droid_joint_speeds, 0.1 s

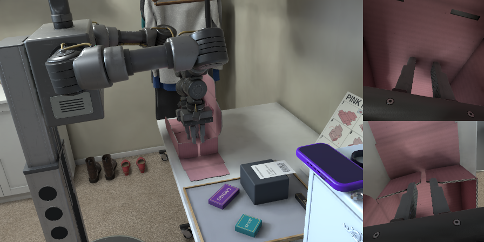R joints 95 9 -116 107 -65 -2 97, 450 -83 896, 0 -1 -100, -100 1 0, 22. L joints 83 20 -112 102 -50 -8 77, 463 67 837, 0 -29 -96, 100 -2 1, 26. Torso joints 773. Base. Camera 188 -1186 1491, 17 90 -41, 97 -22 -8

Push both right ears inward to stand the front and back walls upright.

[0.00, 0.00, 0.00, 0.02, 0.00, -0.01, 0.02, 0.78, 0.20, 0.15, 0.12, 0.26, -0.12, 0.11, 0.13, 0.76, 0.001, 0.000, 0.000, 0.00]
